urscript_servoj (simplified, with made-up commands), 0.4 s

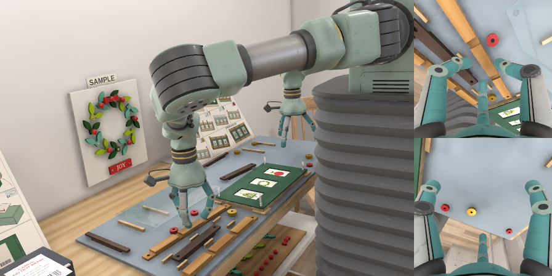R joints 82 51 -106 119 -131 86 -44, 408 -240 82, 0 1 -100, 0 -100 -1, 142, tips 0 -82 146, 71 41 147, -71 41 146. L joints 84 62 -115 109 -124 74 25, 416 351 50, 0 0 -100, 100 -9 0, 45, tips 0 30 147, 26 -15 147, -27 -15 146. Torso joints 427. Base. Camera -139 964 492, 59 -75 -28, -80 -59 -9
right: servoj([1.4322, 0.8869, -1.8532, 2.0714, -2.2871, 1.5077, -0.7677])
right: rq_move(0)
right: set_thumb([0.000, -0.082, 0.146])
right: set_index([0.071, 0.041, 0.147])
right: set_middle([-0.071, 0.041, 0.146])
left: servoj([1.4706, 1.0741, -1.9987, 1.9068, -2.1723, 1.2981, 0.4442])
left: rq_move(175)
left: set_thumb([0.000, 0.030, 0.147])
left: set_index([0.026, -0.015, 0.147])
left: set_middle([-0.027, -0.015, 0.146])
set_torso([0.427])
set_base([0.000, 0.000, 0.0000])

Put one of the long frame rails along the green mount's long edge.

right: set_middle([-0.071, 0.040, 0.147])
left: servoj([1.4058, 1.0527, -1.9953, 1.8661, -2.1921, 1.2414, 0.4676])
left: rq_move(174)
left: set_thumb([0.000, 0.031, 0.147])
left: set_index([0.026, -0.016, 0.147])
set_base([0.000, 0.000, 0.0002])
